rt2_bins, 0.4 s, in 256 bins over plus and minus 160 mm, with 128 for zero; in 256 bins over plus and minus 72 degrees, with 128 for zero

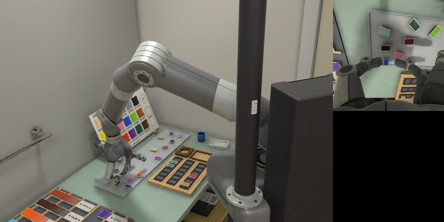R 483 409 51, 3 -5 -100, 70 -71 5, 31, tips 0 -28 158, 30 125 157, 0 26 160, -30 125 157. Base. Camera -659 500 843, 88 -23 -41, -28 -96 -6

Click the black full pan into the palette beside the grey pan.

0 134 141 116 128 128 128 204 128 128 128 128 128 128 128 128 128 128 128 128 128 128 128
